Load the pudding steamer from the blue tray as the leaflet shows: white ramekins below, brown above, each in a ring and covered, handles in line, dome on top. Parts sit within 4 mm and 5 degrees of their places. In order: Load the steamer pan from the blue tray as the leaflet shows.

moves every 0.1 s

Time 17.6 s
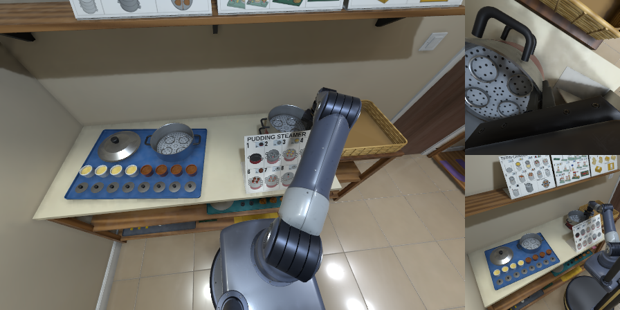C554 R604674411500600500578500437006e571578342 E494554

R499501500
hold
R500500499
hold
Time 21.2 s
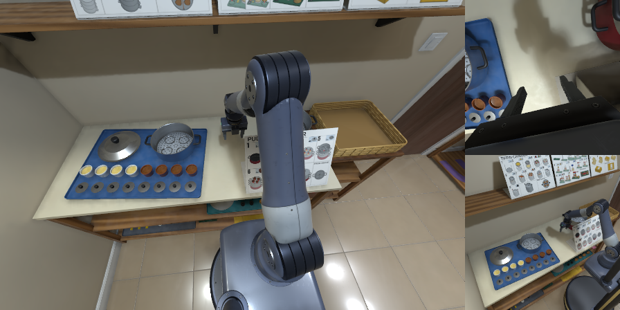C554 R500659391498599515598500518071e520544322 E494554

R447507488502488501500
R447507488502488501500
R447507488502488501500
R447507489502487501500
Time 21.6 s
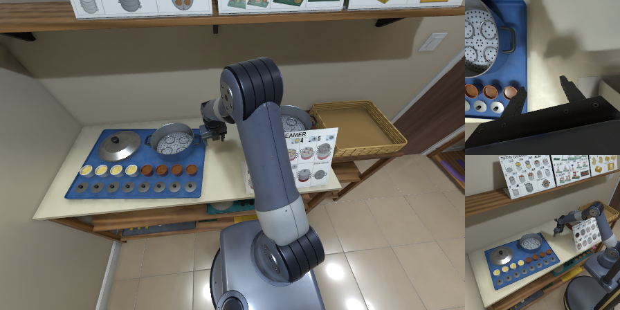C554 R477662386494598517594499535071e509547321 E494554

R447507489502487502500
R446507488502488502500
R447507488502488502500
R447507488502488502500
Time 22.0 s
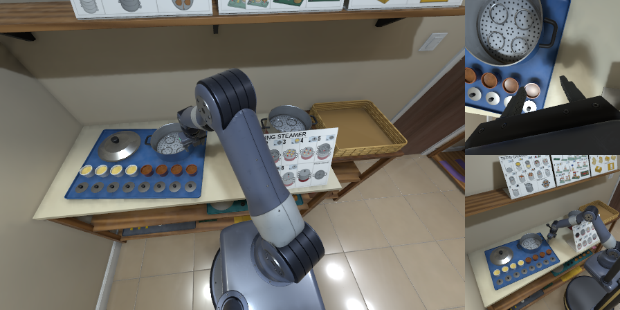C554 R453665381489598519585500552071e497552320 E494554

R447507488502487502500
R447507488502487502500
R447507488502488502500
R447506488501488502500
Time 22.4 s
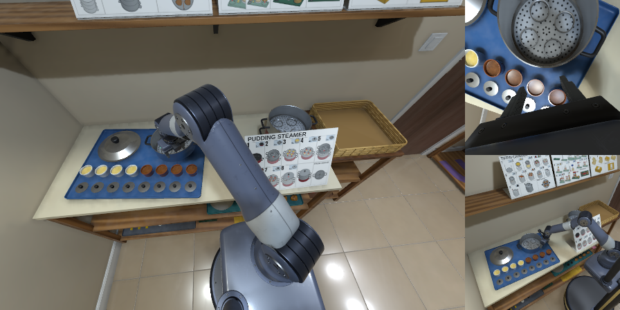C554 R429669376484597519574500567071e485560318 E494554

R447506488501488502500
R448507488502488502500
R449507488502488502500
R456505490501489502500
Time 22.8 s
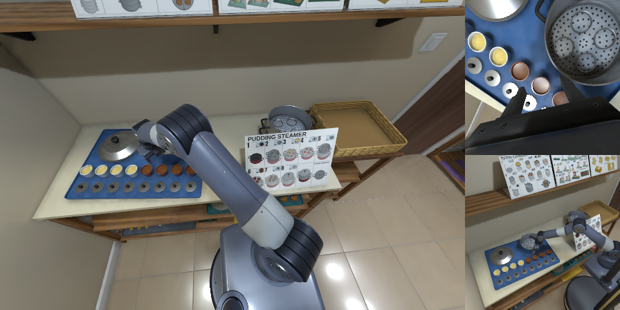C554 R406672371479596517561499579071e475571316 E494554

R463504491501491502500
R475502494501494502500
R486501496
R494500498500499501500
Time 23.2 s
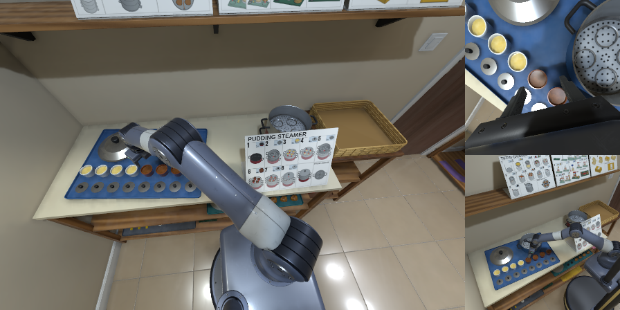C554 R394674369475596516553500585071e469578315 E494554

R499500499500499500500
hold
hold
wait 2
R502498500
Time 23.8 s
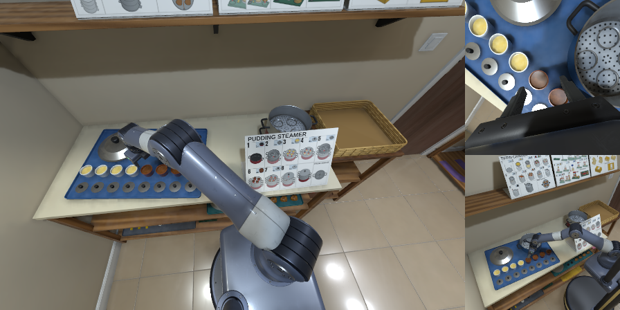C554 R394674369475596516552500585071e469579315 E494554

hold
hold
hold
B500504500
B500517500
